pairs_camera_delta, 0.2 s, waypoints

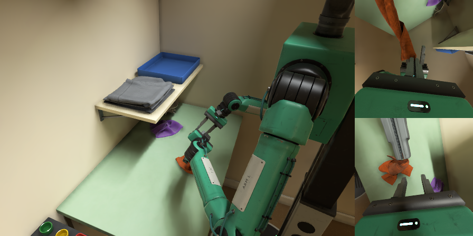R 131 62 1183, -63 68 39, -73 -68 0, 40. L 127 78 1109, 26 -29 92, -67 -74 -5, 3. Base. Camera 953, 2 -83 -56

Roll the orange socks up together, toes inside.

R: position x=+0 y=+0 z=+0 rotation rx=+0.0 ry=-0.1 rz=+0.1 | L: position x=+1 y=-2 z=+8 rotation rx=-1.4 ry=+1.7 rz=-5.2 grip=+1 | base forward=+0 left=+0 turn_left=+0.0
